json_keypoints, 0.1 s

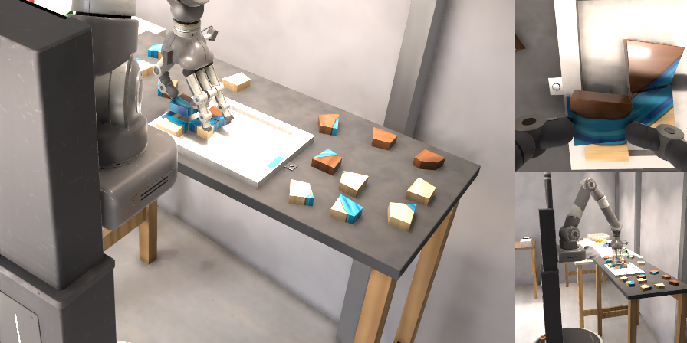R 458 134 63, 0 0 -100, -8 -100 0, 44, tips 0 -36 158, 30 105 172, 0 32 160, -30 94 176. Base. Camera -679 -729 926, 70 40 -59, 55 -83 9
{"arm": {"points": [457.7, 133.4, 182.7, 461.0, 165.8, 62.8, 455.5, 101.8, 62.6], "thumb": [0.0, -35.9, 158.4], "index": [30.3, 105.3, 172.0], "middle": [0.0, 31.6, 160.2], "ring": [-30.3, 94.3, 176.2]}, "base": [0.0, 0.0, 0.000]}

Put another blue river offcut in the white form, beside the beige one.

{"arm": {"points": [460.2, 132.9, 179.7, 461.2, 158.1, 59.8, 457.0, 108.8, 59.7], "thumb": [0.0, -29.9, 156.2], "index": [30.3, 108.4, 169.9], "middle": [0.0, 22.6, 156.5], "ring": [-30.3, 94.1, 176.3]}}
